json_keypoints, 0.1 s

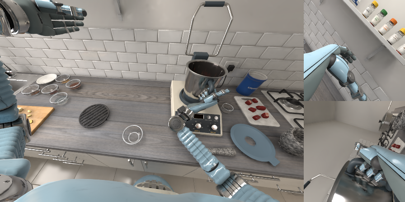R 500 -213 259, 91 8 42, 6 -100 7, 0, tips 56 138 64, 24 68 59, 5 66 55, -13 62 49, -31 72 59. L 502 284 496, 60 -78 -14, -77 -62 14, 108, tips 16 -23 126, 25 -155 127, 7 -155 127, -11 -156 122, -28 -156 103. Camera 104 8 549, 67 7 -74, 11 -99 0
{"right": {"points": [391.0, -222.5, 208.7, 499.1, -202.8, 258.0, 500.2, -222.7, 259.4], "thumb": [56.1, 137.7, 64.4], "index": [24.0, 68.4, 58.5], "middle": [5.4, 65.6, 54.7], "ring": [-12.6, 62.1, 48.9], "little": [-31.0, 72.2, 58.5]}, "left": {"points": [429.9, 378.1, 513.6, 452.9, 244.4, 505.0, 551.8, 323.7, 487.5], "thumb": [16.1, -22.8, 126.3], "index": [24.9, -155.2, 127.3], "middle": [6.5, -155.1, 127.3], "ring": [-11.4, -155.8, 122.4], "little": [-28.0, -155.7, 103.1]}}

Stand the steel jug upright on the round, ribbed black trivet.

{"right": {"points": [387.7, -222.7, 237.9, 494.2, -203.1, 290.5, 495.3, -223.0, 292.0], "thumb": [56.5, 137.5, 64.6], "index": [24.0, 69.3, 56.0], "middle": [5.4, 66.6, 53.2], "ring": [-12.6, 63.0, 46.3], "little": [-31.0, 72.2, 57.5]}, "left": {"points": [427.9, 378.5, 514.0, 450.8, 244.8, 505.5, 549.8, 324.1, 488.2]}}
